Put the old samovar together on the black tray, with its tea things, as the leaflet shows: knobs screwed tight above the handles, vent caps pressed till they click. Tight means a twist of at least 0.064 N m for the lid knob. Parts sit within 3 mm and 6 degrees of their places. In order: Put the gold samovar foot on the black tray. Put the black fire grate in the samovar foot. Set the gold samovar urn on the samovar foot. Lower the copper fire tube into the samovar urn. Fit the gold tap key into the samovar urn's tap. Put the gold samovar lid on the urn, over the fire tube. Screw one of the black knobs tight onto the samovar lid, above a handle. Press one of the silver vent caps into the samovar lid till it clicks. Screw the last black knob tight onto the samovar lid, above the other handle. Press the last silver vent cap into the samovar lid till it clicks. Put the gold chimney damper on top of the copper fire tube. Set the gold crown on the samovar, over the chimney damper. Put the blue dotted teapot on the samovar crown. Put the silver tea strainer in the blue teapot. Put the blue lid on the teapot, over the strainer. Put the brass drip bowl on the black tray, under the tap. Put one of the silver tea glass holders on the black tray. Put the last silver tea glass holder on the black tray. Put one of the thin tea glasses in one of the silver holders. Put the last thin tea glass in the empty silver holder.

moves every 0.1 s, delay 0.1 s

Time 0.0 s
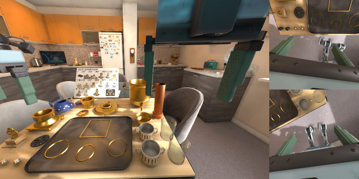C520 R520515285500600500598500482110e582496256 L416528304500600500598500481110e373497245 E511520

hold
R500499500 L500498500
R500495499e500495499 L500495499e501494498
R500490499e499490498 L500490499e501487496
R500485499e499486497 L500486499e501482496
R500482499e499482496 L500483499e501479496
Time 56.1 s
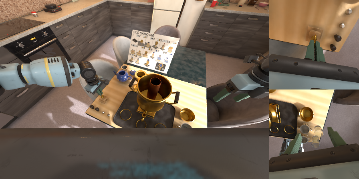C554 R594581298500600500600500502075e645536241 L441627334501600500461500408004e385546288 E500554

L512462489
L519461483
L525463478
L530466476
L532469475e512482507
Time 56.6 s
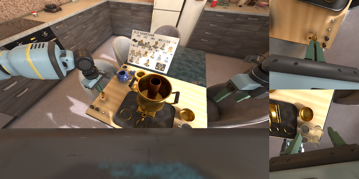C554 R594581298500600500600500502075e645536241 L450607325501600500461501408004e384536287 E500554

L533471474e516481509
L535472474
L536475473
L537476474
L539479474
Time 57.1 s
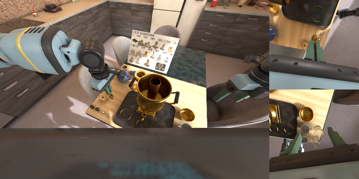C554 R594581298500600500600500502075e645536241 L469592311500600500461500408004e393527293 E500554

L541482474e534483513
L542485476
L544489476
L546495478500500500500
L546500481
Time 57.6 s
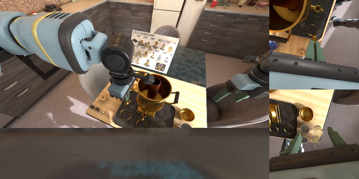C554 R594581298500600500600500502075e645536241 L492584298500600500460500408004e413519300 E500554

L545510485e549500507
L541519490
L526523495
L511522499
L502514500
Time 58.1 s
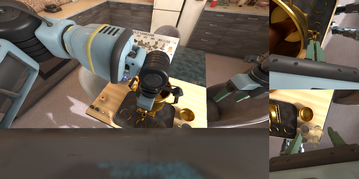C554 R594581298500600500600500502075e645536241 L512592292500600500460500408004e436521304 E500554

L500505500
hold
hold
L498504499
L497508499501501501500
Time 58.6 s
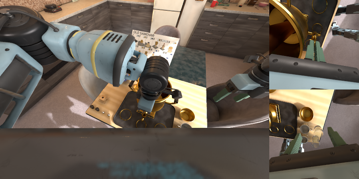C554 R594581298500600500600500502075e645536241 L512594292500600500460500408004e437523305 E500554

L498510499
L500511499500500500500
L500512500
L500512500
L500510501
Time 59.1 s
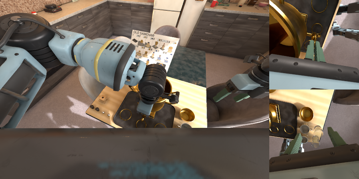C554 R594581298500600500600500502075e645536241 L512600291500600501460500408004e438527306 E500554

L500507501
L499504500
hold
hold
hold
L500500501500500501514
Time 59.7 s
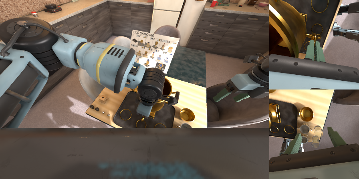C554 R594581298500600500600500502075e645536241 L512603291500600501460501408004e438529306 E500554

L500500501500500501506
hold
hold
hold
hold
R496504513 L499487499500498500500e498488498
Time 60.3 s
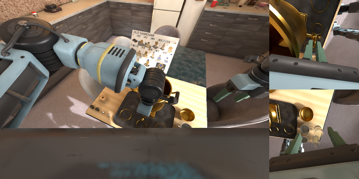C554 R594581298500600500600500502075e645536241 L512603291499600501460500408010e439529306 E500554

R491508527 L495473499500494499500
R486512539500499500500 L480467501500485499500
R482516545500498500515 L465468502500477500500
R479517547501498500500 L456471502500474500500
R479518546501498500500e478496545 L452475501499474500500e450482486
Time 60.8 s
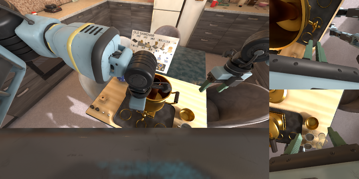C554 R587588316500600499600500504082e640534257 L501588292500600501485501401010e428520304 E500554

R479520545501498500500e476497543 L451480501499474501500e448485482
R477521544501498500500 L449483501499473501500e447490479
R475522542501498500500 L448485502499473500500e445494474
R474524541501498500500 L447487502499473500500e447498470
R472524540501498500500 L447489502500473501500e450498466
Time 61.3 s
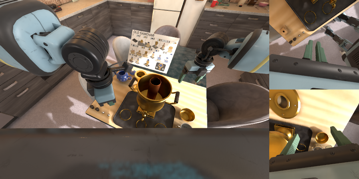C554 R573599340500600499600500507090e626534280 L473578292500600500536500407010e399513292 E500554

R471527537501498500500 L447492502500473501500e451502463
R470530533501498500500 L447494503499473500500e453509460
R468530531501498500500 L446495503499474500500
R466533525501498500500 L446499502500474501500
R465536520501498500500 L446501503500473501500
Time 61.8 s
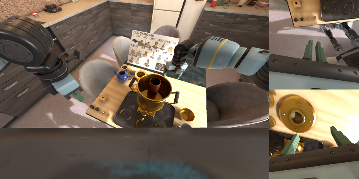C554 R556616358500600499599501511090e605541298 L444575293500600500577500436010e372517271 E500554

R467538513 L446503504500473500500
R470540506501498500500 L446506504500473500500
R479536501 L447510503499474501500
R489528499501499500500 L450512504499475501500
R497515499 L460512504500479501500
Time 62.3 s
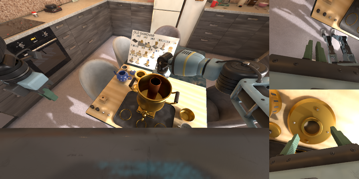C554 R541636362500600500599500513090e586554304 L414578295501600499598499482010e357530246 E500554

L471511502500485501500
R500500500 L485506501501492501500
L496502501
L500500501500500501500
hold
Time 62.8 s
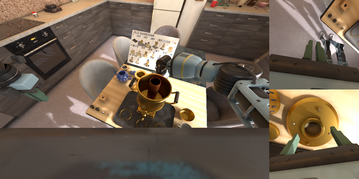C554 R540638362499600500599500514090e585556304 L404582295500600500600500502010e355536236 E500554

R500501500
R499505501500501500500
R497510502500502501500
R497513502
R499512501
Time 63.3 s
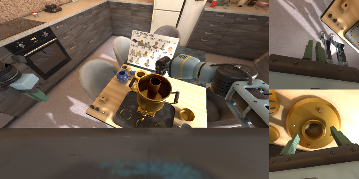C554 R540641362499600500599501512090e584558304 L404582295500600500600500502010e355535236 E500554

R500507500
hold
hold
R500500500500500500460
R500500500500500500460
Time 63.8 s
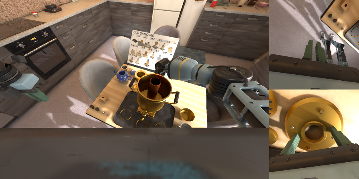C554 R539644362499600500599501512089e582560304 L404581295500600500600500502010e355535236 E500554

R500500500500500500460
R500500500500500500460
R500500500500500500490
R500500500500500500490
R500500500500500500490
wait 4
R501487500
R503474501
R511462504
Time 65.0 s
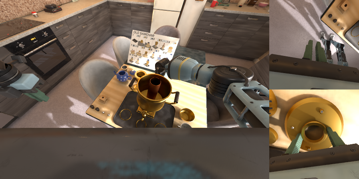C554 R540642362499600500599501512071e583559304 L404582295500600500600500502010e355535236 E500554

R519457503
R523453504
R524454503
R523454501e520473494
R522453499
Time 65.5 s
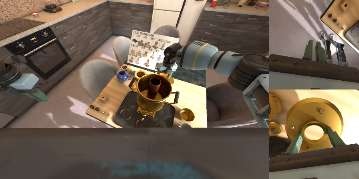C554 R550619364499600501599501512071e594546303 L404581295500600500600500502010e355535236 E500554

R519452495 L500500500
R516451493
R511451490
R506452486
R499453481
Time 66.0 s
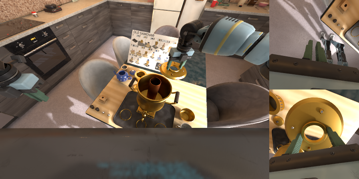C554 R559593361499600501599501512071e604533297 L404581295500600500600500502010e355535236 E500554

R493455477e509476490
R486459473
R479463470
R473469468
R469475468499499500500
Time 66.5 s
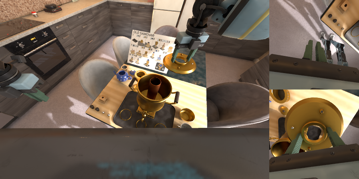C554 R555569348499600501599501512071e609521292 L404581295500600500600500502010e355535236 E500554

R465481467
R463485467e489485502
R461491467
R460495467
R460503468
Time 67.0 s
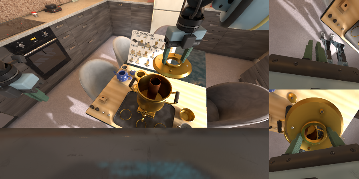C554 R537560330500600500599500513071e605514293 L404581296500600500600500502010e355535236 E500554

R463509472
R475517481e487500507
R489520491
R497513497
hold
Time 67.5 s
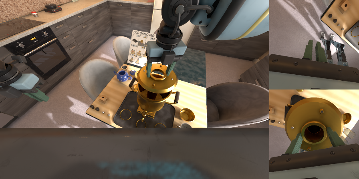C554 R522566317500600500599500513071e597513297 L404582296500600500600500502010e355535237 E500554

hold
hold
R501503501501500500500
R501508501
R501509500
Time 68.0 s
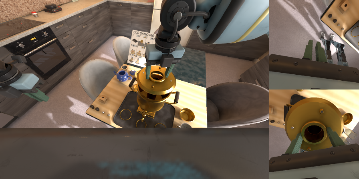C554 R522568317500600500599500513071e597514297 L404581296500600500600500502010e355535236 E500554

R500509500
R500512500
R500515500
R500515500
R500514500
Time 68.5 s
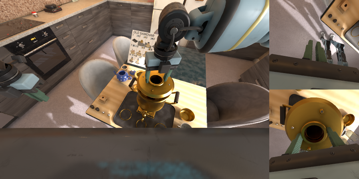C554 R522574317500600501599500513071e597518298 L404582296500600500600500502010e355535236 E500554

R500510500501499500500
R500506500
R500503499500500500500
hold
hold
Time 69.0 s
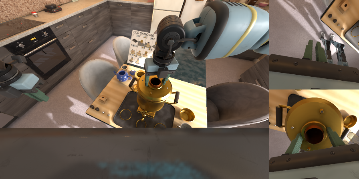C554 R522580317499600501599500514071e597520299 L404581296500600500600500502010e355535236 E500554

R500500500500500500517
hold
hold
hold
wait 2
R502487499 L508509504500496500500
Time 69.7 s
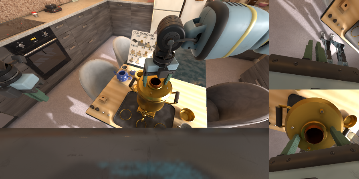C554 R522580317499600501599501514088e597520299 L404582296500600500600500502010e355535236 E500554

R506473498e505485493 L516519509500493500535
R521469493500502500500e519484485 L522528512500490500500e506492524
R537473487499503500500e533490477 L526535514500487500500
R547480484499502500500e541496471 L528538514501486500500
R551489484499502500500 L528539513501486500500
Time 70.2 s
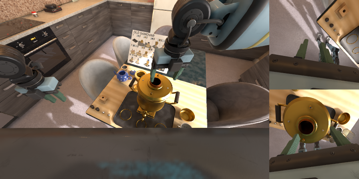C554 R531568314499600501599500511088e606515292 L413593301500600500599500517042e358533247 E500554

R552496484499502500500 L526541513500486500500
R552501485499502500500 L524541513501487500500
R552507485499503499500e538515459 L523542512501487500500e518509533
R552512485e534517457 L522543511501486499500e521512532
R551515486500502499500e531521455 L520544510501486499500e520516528
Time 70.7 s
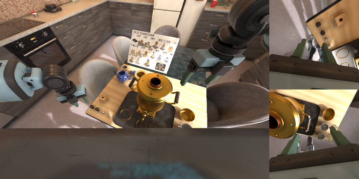C554 R559566306499600500600501507088e629520272 L427616307499600500591501541045e366535267 E500554

R551518487499503500500 L517543508500487500500
R549521488499503500500 L511535506500491500500
R546522489500502499500 L505526503501494500500
R537520490500501499500 L501514501
R526516493500501499500
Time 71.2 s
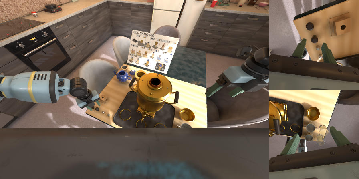C554 R584576300499600500600501503088e643533247 L434635312500600500581500558045e375545279 E500554

R514509497 L500500500
R504503500
hold
hold
L500508500499500499500
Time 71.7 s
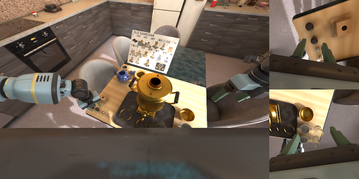C554 R594581298500600500600500502088e645536241 L435638312500600501580500560045e375545279 E500554

L500515500
L499515500
L500512500
L500507500
hold
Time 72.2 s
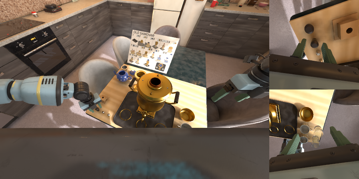C554 R594581298500600500600500502088e645536241 L435644312501600500580500560045e376549280 E500554

hold
L500500500500500500460
L500500500500500500460
L500500500500500500460
L500500500500500500472
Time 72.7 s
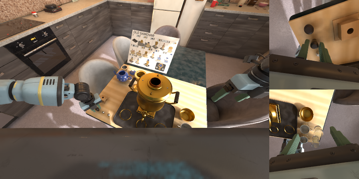C554 R594581298500600500600500502088e645536241 L435644312501600500580500560023e376549280 E500554

hold
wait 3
L501487500e498491500
L503473500e496484498
L509462499500501500500e498481499
L517457498500502500500e501480502
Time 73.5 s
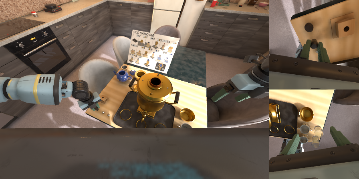C554 R594581298500600500600500502088e645536241 L435638312501600500580500560022e376545279 E500554

L523456497500503500500e507481507
L527456497500503500500e510479510
L529457497499503500500
L530458497499503500500
L532459498500503500500
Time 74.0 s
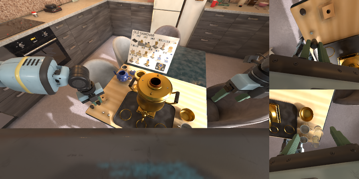C554 R594581298500600500600500502088e645536241 L448614310500600500583500555022e379534283 E500554

L534460497
L535462498500502500500e526477515
L536462498500503500500e528476514
L537463498500503500500e529478513
L538465499500503499500e532479512
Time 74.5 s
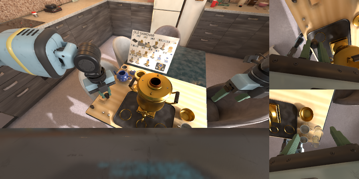C554 R594581298500600500600500502088e645536241 L466592309500600501586500551022e392523291 E500554

L539467499499503500500
L541468499500503500500
L543470500500503500500
L543472500500503499500
L544474501500503499500
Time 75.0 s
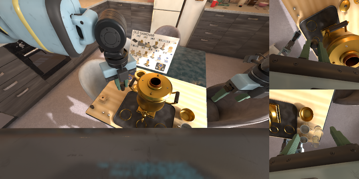C554 R594581298500600500600500502088e645536241 L488574309499600500589501546022e412512298 E500554

L546477501500502500500e544487503
L548480502501502500500e547489501
L549483502501503500500e548492499
L549490503500503500500e549496497
L549497504500503500500
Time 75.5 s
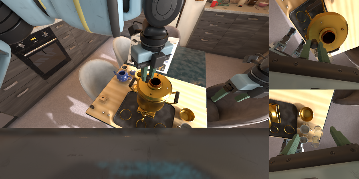C554 R594581298500600500600500502088e645536241 L514562310499600500591500542022e437506300 E500554

L547507505501503499500
L542520504501503499500
L526525503
L510525502
L501516502
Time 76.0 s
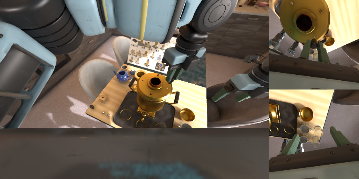C554 R594581298500600500600500502088e645536241 L536567311499600500593501537022e460512298 E500554

hold
hold
hold
L499505498500500501500
L498509497
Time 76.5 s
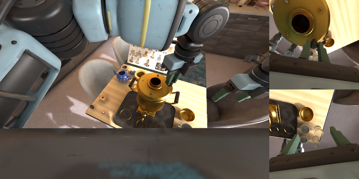C554 R594581298500600500600500502088e645536241 L537571312500600501593500537022e461514299 E500554

L498509498
L499507500
Le501498499
L500501500
hold
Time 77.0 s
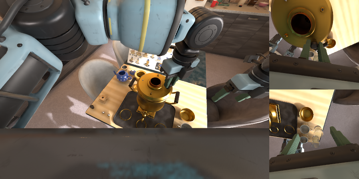C554 R594581298500600500600500502088e645536241 L536575311499600500593501537022e461515299 E500554

hold
L500501500
L500502500
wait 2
L500502500500508500507
L500503500500518500500
L500503500500533500500
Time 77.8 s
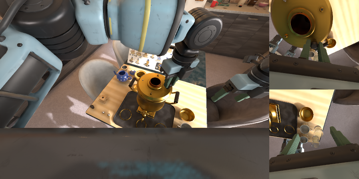C554 R594581298500600500600500502088e645536241 L536575311499600501595501533022e461515300 E500554

L500503500500547501500
L500503500500553501500e500507502
L500503500499554501500
L499503500499554501500
L499503500500553501500e499508502
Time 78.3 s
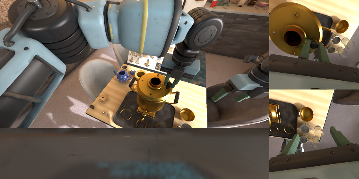C554 R594581298500600500600500502088e645536241 L537575311499600501588501452022e460519301 E500554

L499503500500554500500
L499503500499554501500
L499503500499554501500e501505501
L499503500500554501500
L499503500500553500500
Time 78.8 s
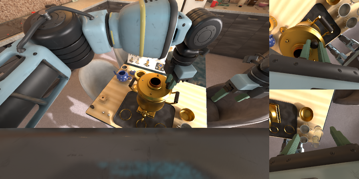C554 R594581298500600500600500502088e645536241 L537575311499600500505500400022e460523302 E500554

L499503500500554501500
L499503500500554501500e501505501
L499503500499554501500
L499503501499554501500
L499503501499554500500e500505501
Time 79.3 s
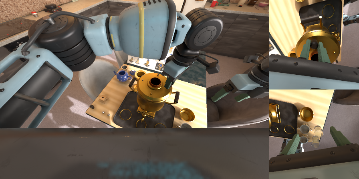C554 R594581298500600500600500502088e645536241 L537575311499600501418500443022e460526302 E500554

L500503501500554500500
L500503501500554500500
L500503501500554500500e500504501
L500503501500554501500
L500503501500554501500
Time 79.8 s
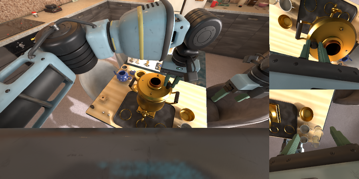C554 R594581298500600500600500502088e645536241 L537575311499600501405499530022e460528303 E500554

L500502501499550500500
L500502500499531500500
L500502500500511500500
hold
hold
